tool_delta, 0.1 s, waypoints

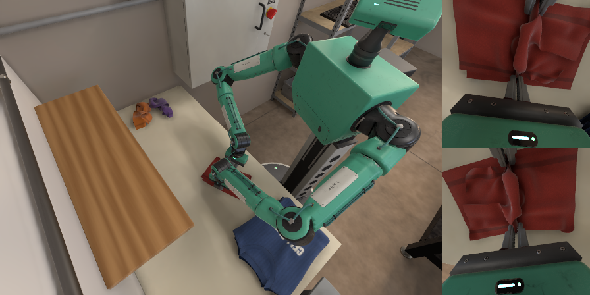R 116 981 567, -8 98 -15, -88 0 48, 7. L 48 982 456, 2 100 5, 87 1 -49, 5. Base. Camera 1776, 4 81 58, 100 -5 0

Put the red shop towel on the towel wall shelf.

R499500503500500501499 L499501504500501500501 B500500500
